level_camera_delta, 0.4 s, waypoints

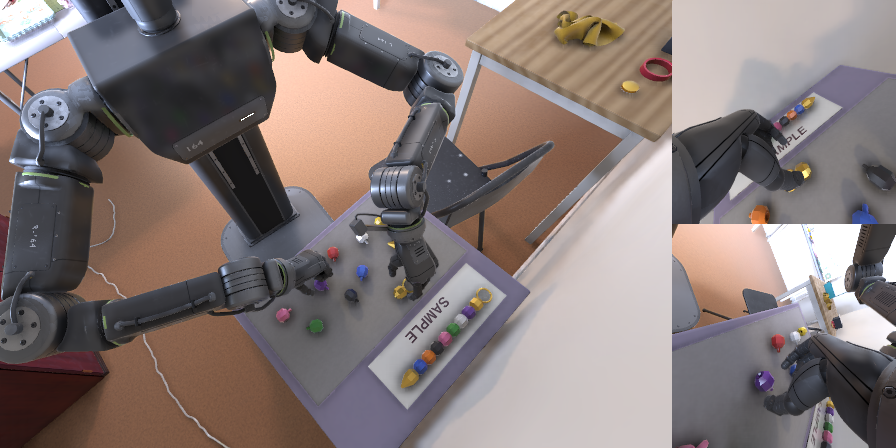R -97 669 212, 29 94 -18, 54 0 84, 27, tips 13 12 105, 13 66 105, 5 37 62, -9 34 56, -18 33 50. L 70 634 189, -18 98 -12, -57 -1 82, 26, tips 13 -12 105, 13 -66 105, 5 -37 63, -8 -33 56, -17 -33 50. Base. Camera 711, -8 89 45, 100 9 0

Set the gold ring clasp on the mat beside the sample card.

R501499502500500500501t500500500i500501500m501500500r500500500l500500499 L503533501492498511500t500500500i500500500m500500500r500499500l500500500 B500500500
